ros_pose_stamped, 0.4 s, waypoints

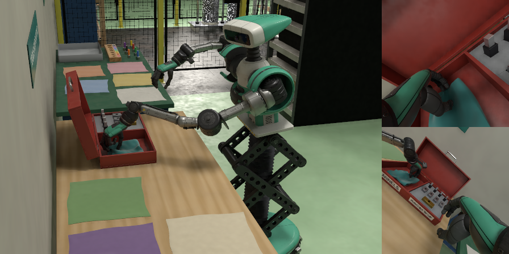R 418 -292 199, 24 3 -97, 96 17 24, 36, tips 15 21 124, 24 72 125, 6 73 125, -10 40 66, -21 39 60. L 701 12 30, 2 -1 -100, -100 1 -2, 30, tips 15 -24 124, 23 -69 125, 6 -70 125, -10 -40 66, -21 -39 59. Base. Camera 859 1841 951, -25 -88 -41, -96 26 2
right_pose: {position: {x: 0.4175, y: -0.2920, z: 0.1988}, orientation: {x: 0.639, y: 0.760, z: 0.091, w: 0.081}}
right_gripper: {position: 0.0360}
right_thumb: {thumb_x: 0.0149, thumb_y: 0.0214, thumb_z: 0.1242}
right_index: {index_x: 0.0240, index_y: 0.0721, index_z: 0.1254}
right_middle: {middle_x: 0.0060, middle_y: 0.0726, middle_z: 0.1252}
right_ring: {ring_x: -0.0098, ring_y: 0.0399, ring_z: 0.0662}
right_little: {little_x: -0.0214, little_y: 0.0388, little_z: 0.0596}
left_pose: {position: {x: 0.7010, y: 0.0123, z: 0.0300}, orientation: {x: -0.704, y: 0.710, z: -0.010, w: 0.003}}
left_gripper: {position: 0.0298}
left_thumb: {thumb_x: 0.0151, thumb_y: -0.0245, thumb_z: 0.1240}
left_index: {index_x: 0.0235, index_y: -0.0690, index_z: 0.1253}
left_middle: {middle_x: 0.0063, middle_y: -0.0696, middle_z: 0.1254}
left_ring: {ring_x: -0.0099, ring_y: -0.0402, ring_z: 0.0657}
left_little: {little_x: -0.0214, little_y: -0.0390, little_z: 0.0594}
base: {forward: 0.0000, left: 0.0000, turn_left: 0.000}

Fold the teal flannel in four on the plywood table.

right_gripper: {position: 0.0358}
right_thumb: {thumb_x: 0.0150, thumb_y: 0.0212, thumb_z: 0.1243}
right_index: {index_x: 0.0240, index_y: 0.0724, index_z: 0.1254}
right_ring: {ring_x: -0.0099, ring_y: 0.0400, ring_z: 0.0656}
right_little: {little_x: -0.0208, little_y: 0.0386, little_z: 0.0592}
left_pose: {position: {x: 0.7011, y: 0.0121, z: 0.0258}, orientation: {x: -0.704, y: 0.710, z: -0.009, w: 0.002}}
left_gripper: {position: 0.0313}
left_thumb: {thumb_x: 0.0150, thumb_y: -0.0237, thumb_z: 0.1249}
left_index: {index_x: 0.0235, index_y: -0.0689, index_z: 0.1253}
left_ring: {ring_x: -0.0099, ring_y: -0.0401, ring_z: 0.0653}
left_little: {little_x: -0.0207, little_y: -0.0391, little_z: 0.0589}
